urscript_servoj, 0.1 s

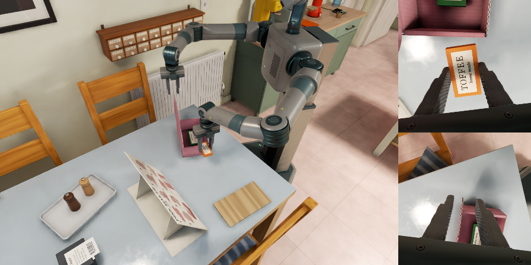R joints 89 19 -86 81 -95 101 -25, 674 -99 255, -1 -14 -99, -100 5 1, 39. L joints 85 47 -103 108 81 -76 -20, 571 264 120, 0 0 -100, -99 -14 0, 49. Torso joints 757. Base. Camera 834 1105 1100, -19 -69 -70, -97 24 2
servoj([1.5485, 0.3284, -1.4998, 1.4176, -1.6590, 1.7554, -0.4391]) # right
rq_move(177) # right
servoj([1.4884, 0.8262, -1.7901, 1.8803, 1.4181, -1.3226, -0.3512]) # left
rq_move(157) # left
set_torso([0.757])
set_base([0.000, 0.000, 0.0000])

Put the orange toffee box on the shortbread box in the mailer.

servoj([1.5517, 0.3287, -1.4980, 1.4180, -1.6562, 1.7582, -0.4392]) # right
servoj([1.5044, 0.6854, -1.7895, 1.8528, 1.4367, -1.3319, -0.3111]) # left
rq_move(167) # left
set_torso([0.754])
